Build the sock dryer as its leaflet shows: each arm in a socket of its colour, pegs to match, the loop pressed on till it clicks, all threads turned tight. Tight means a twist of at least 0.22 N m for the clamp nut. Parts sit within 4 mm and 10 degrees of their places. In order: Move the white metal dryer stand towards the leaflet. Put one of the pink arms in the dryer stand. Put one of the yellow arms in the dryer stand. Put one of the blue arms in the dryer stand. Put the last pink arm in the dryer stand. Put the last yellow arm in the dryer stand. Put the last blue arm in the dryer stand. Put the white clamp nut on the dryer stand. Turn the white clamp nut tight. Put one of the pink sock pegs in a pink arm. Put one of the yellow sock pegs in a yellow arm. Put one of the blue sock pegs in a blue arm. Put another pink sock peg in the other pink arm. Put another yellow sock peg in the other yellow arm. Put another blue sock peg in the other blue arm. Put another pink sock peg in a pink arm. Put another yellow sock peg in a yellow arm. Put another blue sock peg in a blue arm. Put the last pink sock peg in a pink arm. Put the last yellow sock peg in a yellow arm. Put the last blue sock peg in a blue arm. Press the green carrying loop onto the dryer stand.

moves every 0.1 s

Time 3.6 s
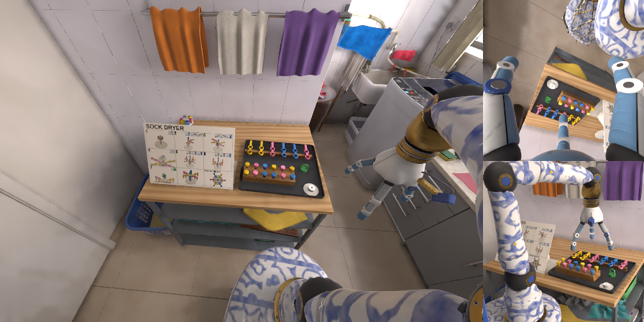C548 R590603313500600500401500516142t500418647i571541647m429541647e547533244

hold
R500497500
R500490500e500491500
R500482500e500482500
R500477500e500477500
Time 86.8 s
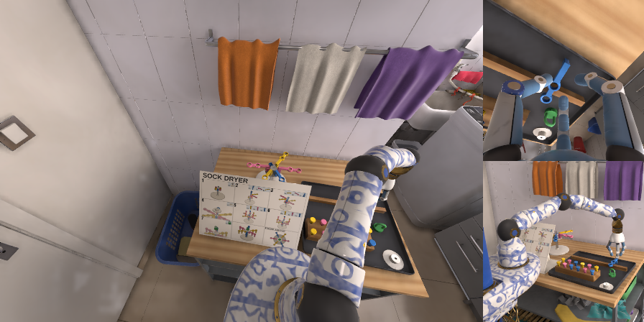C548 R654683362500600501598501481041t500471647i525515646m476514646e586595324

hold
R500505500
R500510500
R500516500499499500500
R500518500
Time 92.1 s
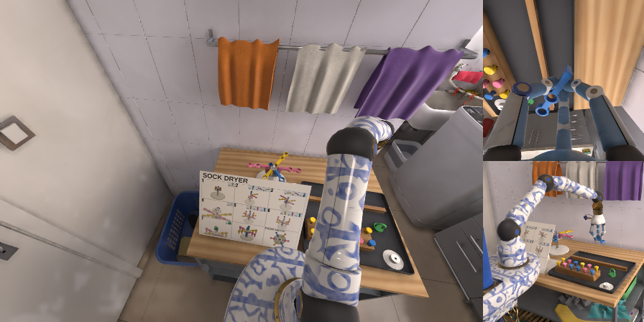C548 R619660374501600501562499579006t500482647i506504646m494504646e562569321

R436488521499443499500
R436490521499443499500
R438490520499443499500
R438492520499443499500
R438493520499443500500
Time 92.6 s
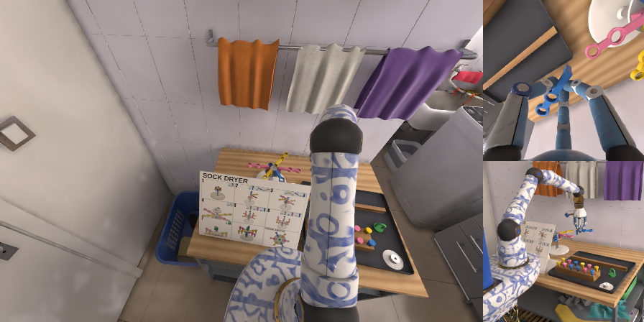C548 R586655384503600501463500593006t500482647i506504646m494504646e549561317

R438494521499444500500e483499499
R438496520499444499500t500518491i487487490
R437499520499443499500
R438501520499443499500
R442504520499447499500
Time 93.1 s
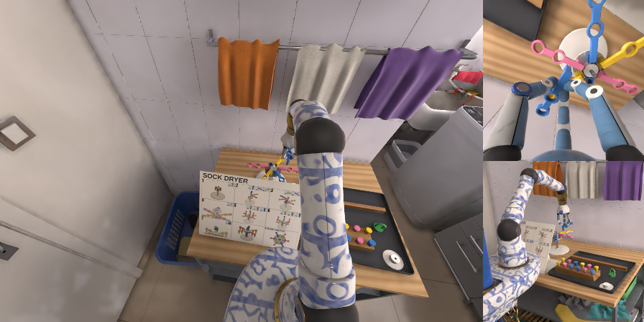C548 R553653395503600501401503514006t500482647i506504646m494504646e541562318

R449509517499453499500
R462513513500465500500m514486489
R478515507500480500500
R492512503500491500500
R497507501
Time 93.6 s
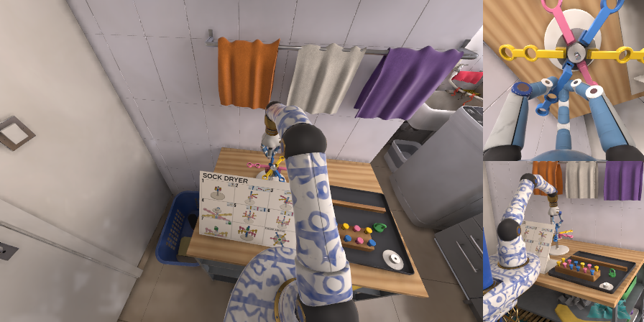C548 R536659400504600501408504461006t500482647i506504646m494504646e537569323

R500503500501500501500
hold
hold
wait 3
Rt501519490i488487490m513486489
R501500499
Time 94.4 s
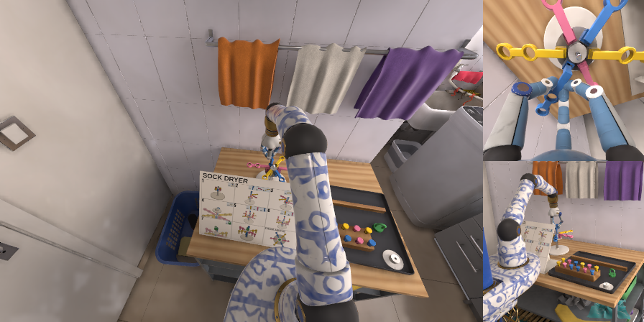C548 R536660400503600502408503461006t500482647i506504646m494504646e537569323

hold
R500500500500500499500
hold
R500500500
R500501499
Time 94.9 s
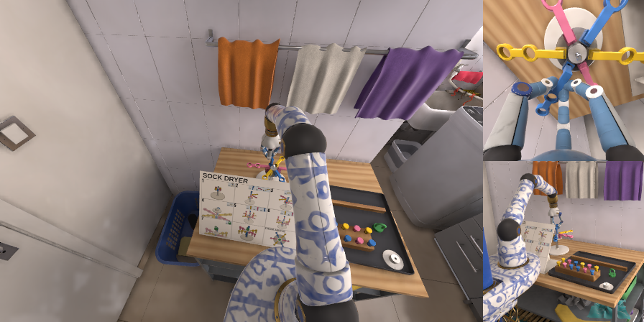C548 R536660400504600502408504461006t500482647i506504646m494504646e537569323

R498502500500501499500
R497503500500501498500
R498504500
R499504499
R500504500i489488491m512486489
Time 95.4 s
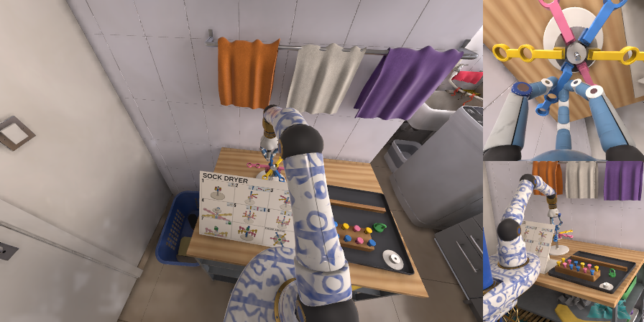C548 R535662400505600502408506462006t500482647i506504646m494504646e535570323

hold
R500501500
hold
hold
hold
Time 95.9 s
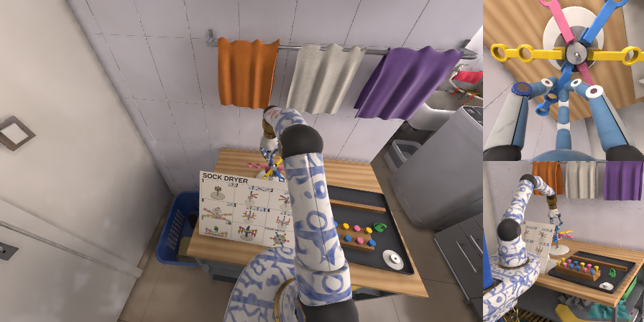C548 R535663400505600502408506462006t500482647i506504646m494504646e536570323

R500502500
R500505500
R500508500
R500509500t501520489m511486490
R500508500
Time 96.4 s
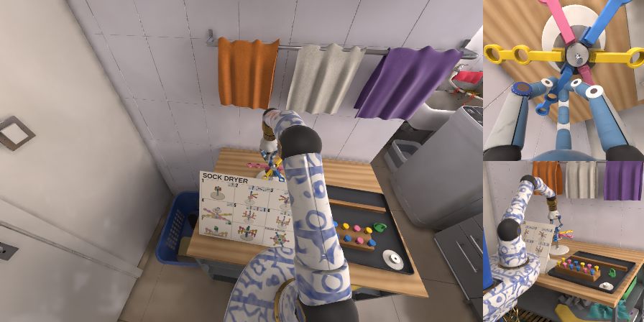C548 R535666400505600502408506462006t500482647i506504646m494504646e535571324

R500505500t501515492i491491494m510491493
Rt500505498i497497498m503496498
R500501500t500499500i501500500m499500500
Rt500499500i501500500m499500500
Rt500499500i502501500m498501500
Rt500498500i502501500
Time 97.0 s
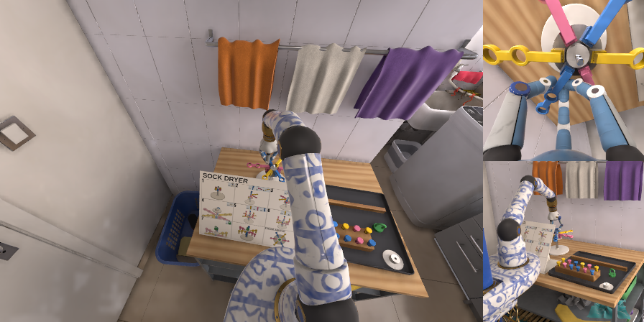C548 R535667400505600502408506462011t500479647i508506646m492505646e535572324

Rt500495500i507503500m493503500
Rt500492499i514507499m486507499
Rt500495499i511506500m489506500
Rt500500499i510505501
Rt500504500i509504502
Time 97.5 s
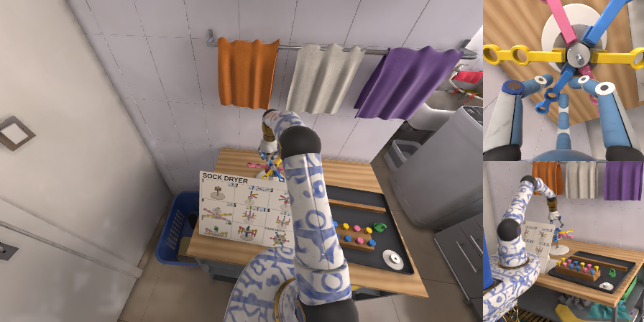C548 R535667400505600502408506462029t500473646i515509645m481511646e535572324

Rt500504500i509505502
Ri510505503
Ri510505503
Ri511506503
R500499498i511506504
R501492498i512506504e496496497
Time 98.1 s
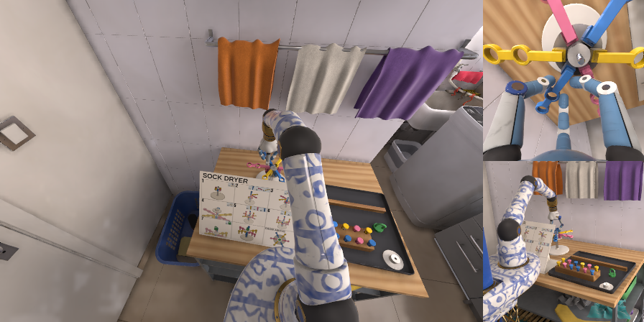C549 R535667400505600502408505462029t500476646i518510645m480512646e536572324

R503483496500501500500i511506504
R515475485500504500500
R530471473501507500500t500496500i506504500m496502500
R542476463501509501500t500494500i500500498m495503500
R547486458500511501500t500495500i497499498
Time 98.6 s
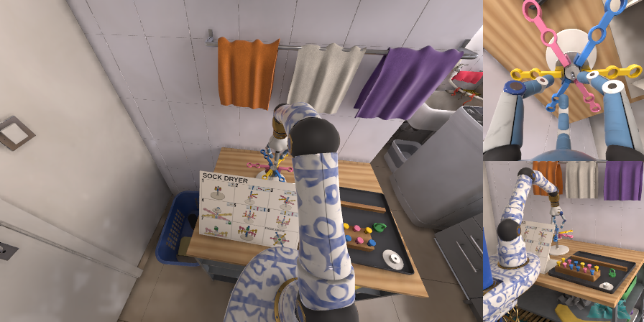C548 R546655391505600503405505470042t500473646i529517648m478513646e539559315

R550495455499512501500i496498499
R551500454499513500500
R551503454499513500500
R550505455499512501500
R550507455500512501500
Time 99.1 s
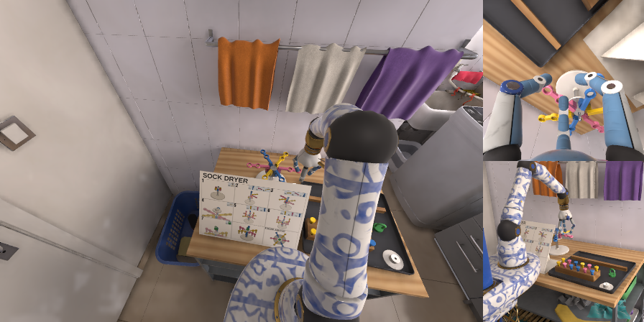C548 R573655367503600502400504492042t500471646i525515647m475515646e550547301

R550508455500512500500e515491485
R550509456499512500500e514495489
R549511456499512500500
R550512456499512501500
R549512456499512501500
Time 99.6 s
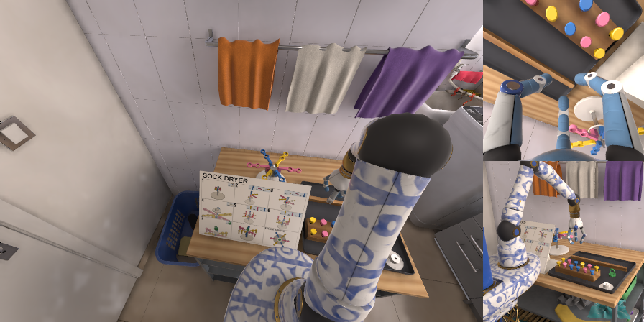C548 R599661344502600501401502514042t500471646i525515647m475515646e559544294

R549513456500512500500
R549514456500511500500
R549516456500511500500
R549517457499512500500
R549518457499512500500
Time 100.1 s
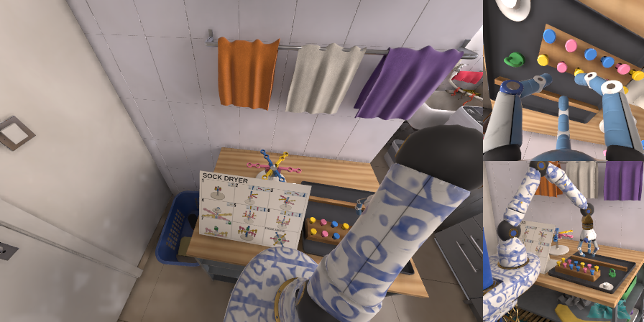C548 R625669321501600500406501535042t500471646i525515647m475515646e574547292

R548519457500511500500e533516499
R547521457500511500500e535519498
R546523459500511500500
R540524465500510499500
R532524472500508499500
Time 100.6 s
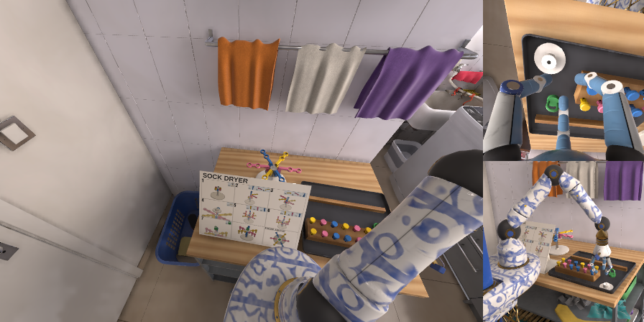C548 R649680299500600500415500552042t500471646i525515647m475515646e594558290

R519521483499505499500
R509516492
R503510498500501499500
R500505500
hold
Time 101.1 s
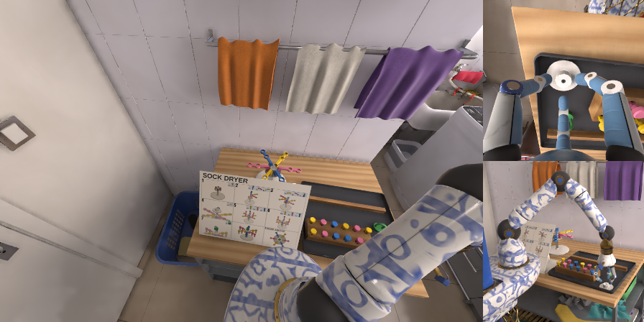C548 R655688294500600500418500557042t500471646i525515647m475515646e600564289

hold
hold
hold
R500503501
R501507502
R501512502
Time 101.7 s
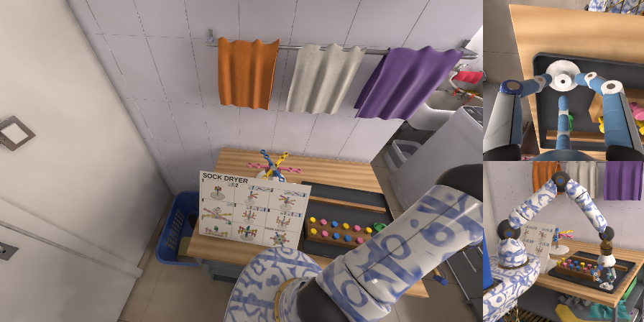C548 R655689295500600500418500557042t500471646i525515647m475515646e601565289

R501515501
R500512501
R500508500
hold
hold
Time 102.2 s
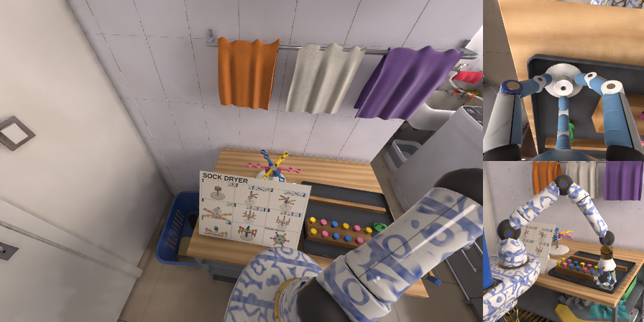C548 R655695295500600500417500556042t500471646i525515647m475515646e604568290

R500500500
Rt500505500i495497500m504497500
Rt500511500i490494500m509495500
Rt500502499i496498498m503498499
Rt500507497i489494495m510494496
Rt500502499i496498498m503498499
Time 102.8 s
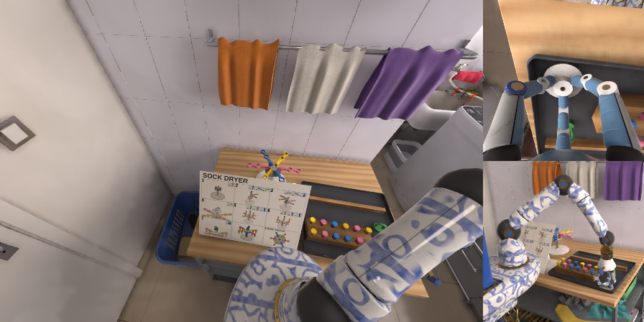C548 R655695295500600500418500557028t500477645i518511645m481511645e604568290

Rt500509498i489494497m510494497
Rt500515495i483490492m516491492
Rt500517493i481488489m519489489
R500497500
R500491500
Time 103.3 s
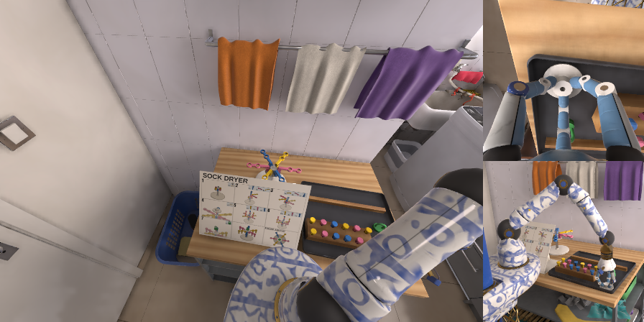C548 R655694295500600500418500557024t500479646i516510646m483510645e603568290

R500482500500499500500m518489490
R500473500
R499471500
R499476500
R500486500
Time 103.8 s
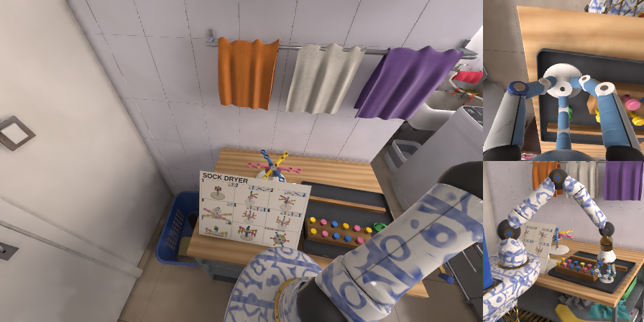C548 R655682295501600500417501556024t500479646i516510646m483510645e598561288

R500494500
hold
hold
hold
R494495505500498500500
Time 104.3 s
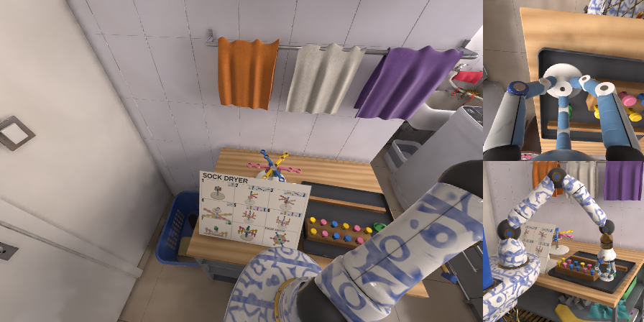C548 R654681295500600500417500556024t500479646i516510646m483510645e597560288

R486490512500494500500e487491505
R471485524500487500500e477485507
R459484534500482500500e469481506
R451483541500479500500e466480505
R448484542500478501500i483487489e466482505
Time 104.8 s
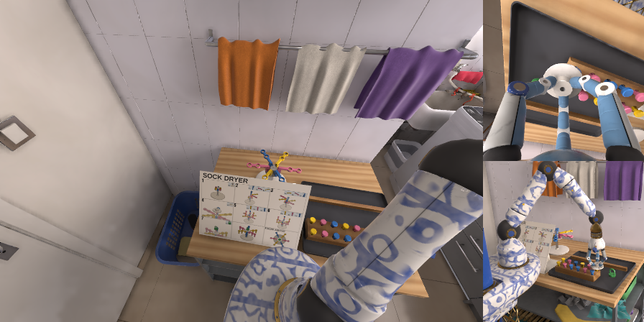C548 R636673311501600500405501530024t500479646i516510646m483510645e585552290

R448485543501477501500e467485504
R448486544501477501500e469487503
R448486544500477500500
R447487544500477500500
R447487544501477501500
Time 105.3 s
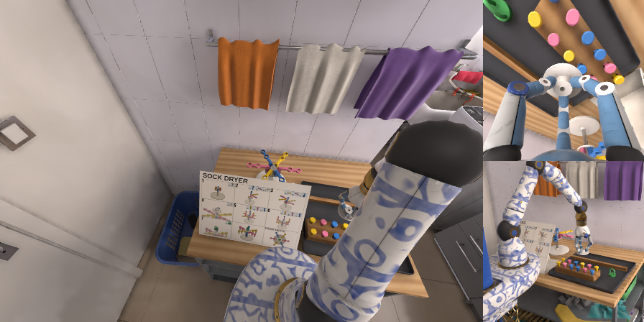C548 R608666334501600501401501488024t500479646i517510646m483510645e568545292

R448487543501477501500
R448488544501477500500
R448488544500477500500
R447489544500477500500
R447489544501477500500m517489491
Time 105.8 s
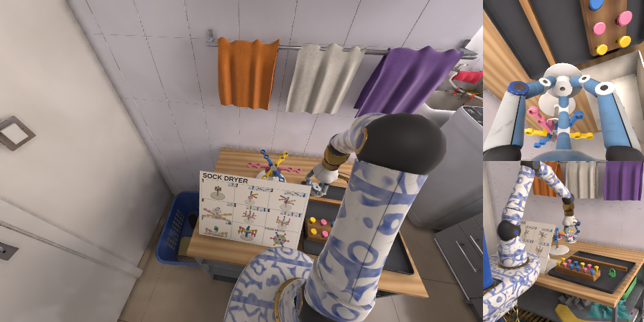C548 R580660357501600501414501448024t500479646i517510646m483510645e558545296

R447490544501477500500e482507516
R448490544501477500500e483510518
R447491544501477500500e484513520
R449492543501477500500
R453494539501479500500
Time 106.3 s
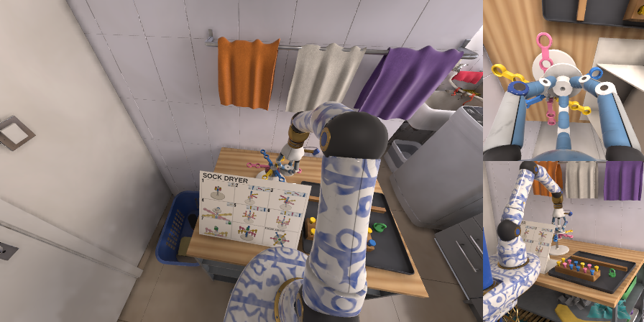C548 R552655380501600502443502418024t500479646i517510646m483510646e549551306

R460497534501483500500
R473502523501488500500
R484506513501493501500
R494506505
R499504501501499500500
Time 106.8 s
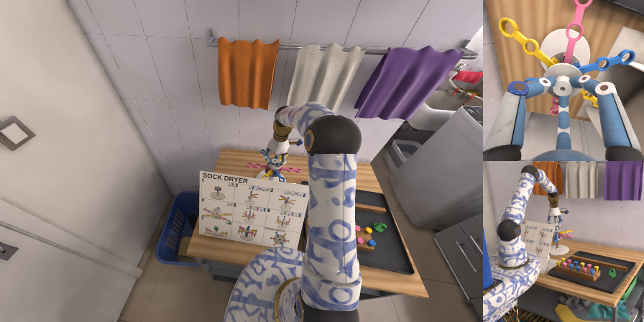C548 R541657389500600503457502410024t500479646i517510646m483510646e546557314

hold
hold
hold
R501501500501500501500
R501502499
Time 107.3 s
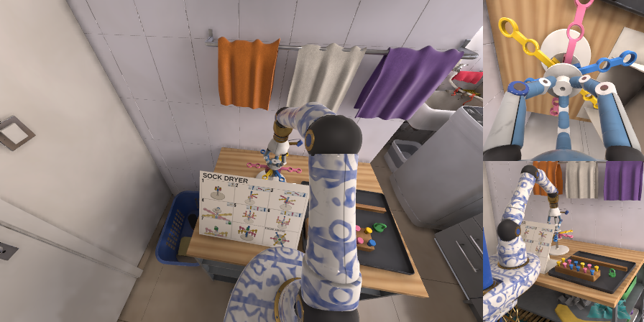C548 R542657389500600504457503410024t500479646i517510646m483510646e546557313

R501503499501501501500
R500503500
R500504500500500500500
R500504500m516488490
hold
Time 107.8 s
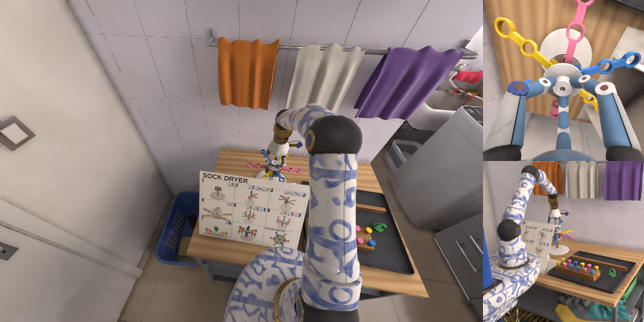C548 R542659389499600504457504410024t500479646i516510646m483510646e546558314

hold
hold
R500502500
R500504500
R500505500
R500504500
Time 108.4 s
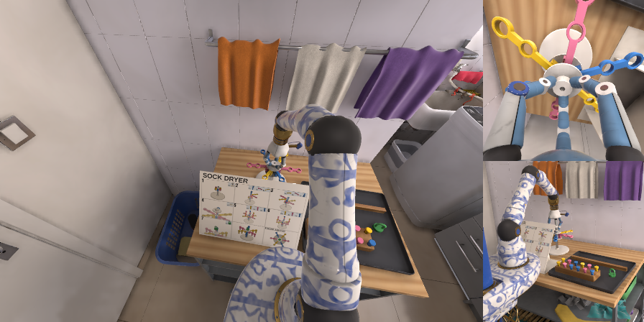C548 R542661389499600504457504410024t500479646i516510646m483510645e546558314

hold
R500501500500502500500
R500501500500511500500
R500501500500523501500
R500501500499538502500
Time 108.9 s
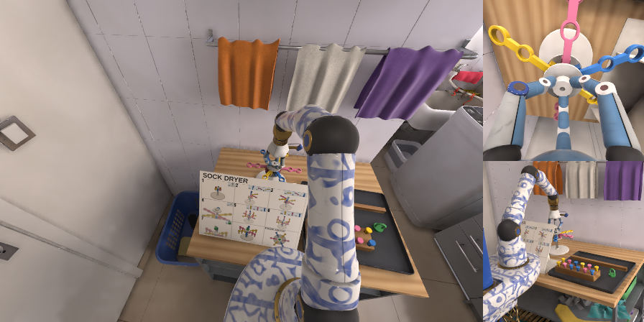C548 R542661389500600505443504418024t500479646i516510645m483510645e545558314

R500501500499550503500e485502502
R500501500498557503500
R501501500498558502500
R501501500499557502500
R501501499499557502500
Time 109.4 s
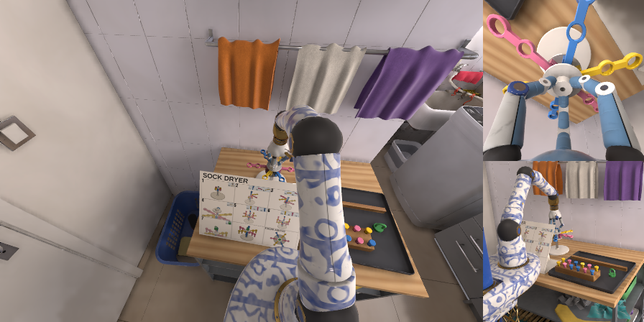C548 R542661389500600504400500501024t500479646i516510645m483510646e538559315

R501501499499557502500
R501501499498557502500t500516492i484487490m516488491e483505502
R501501499499557502500
R500501499499557502500
R500501499499558502500
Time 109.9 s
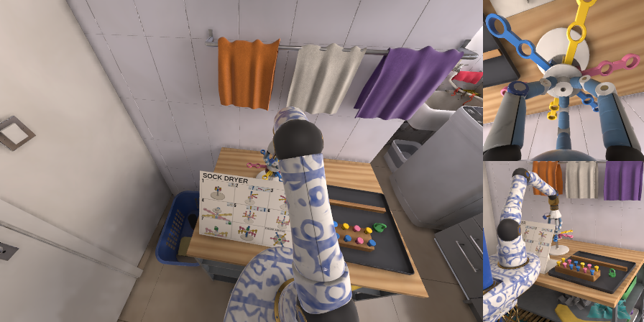C548 R542661389500600503450498587024t500480645i517511646m483511646e530561315

R500501499499558502500i483485489m516486490
R500501499499557502500e484507501
R500501499499557502500
R500501499499557501500
R500501499499557501500
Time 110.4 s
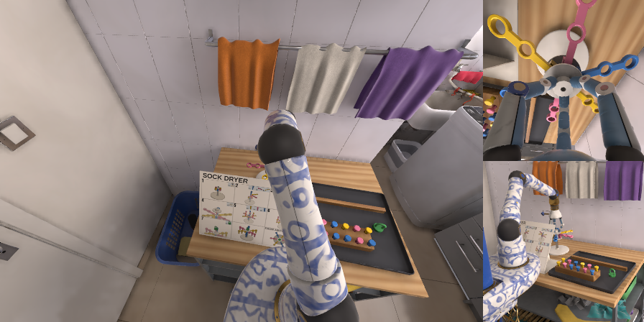C548 R542661389500600502550498587024t500480645i517510646m483511645e522565316

R500501499499557502500
R500501499499557502500e484510502
R499500499499558501500
R499500499499557500500i481488489m514487492
R499501499499557501500
